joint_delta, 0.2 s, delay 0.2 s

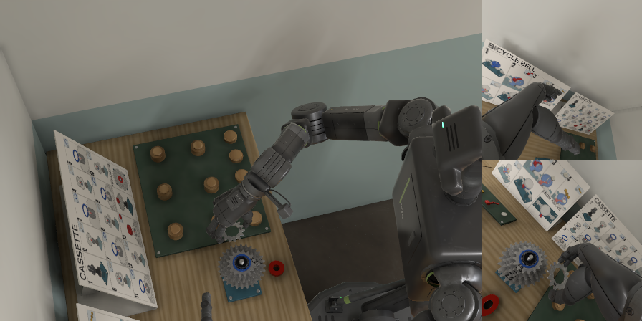R joints 48 27 -45 116 39 -92 31, 455 -86 159, 1 1 -100, 89 46 1, 58, tips 15 9 125, 24 82 126, 6 83 126, -10 41 62, -21 40 57. L joints 54 36 -5 103 60 -90 95, 554 217 414, 34 -88 -34, -80 -46 39, 96, tips 15 12 123, 21 -106 124, 4 -106 125, -13 -107 122, -28 -104 102. Torso joints 366. Base. Camera 468 662 1703, -2 -52 -85, -100 2 1

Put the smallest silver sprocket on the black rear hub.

R503410435491425469562497t500502500i500498500m500500500r500500500l500500500 L501499499501499499501500 B500500500
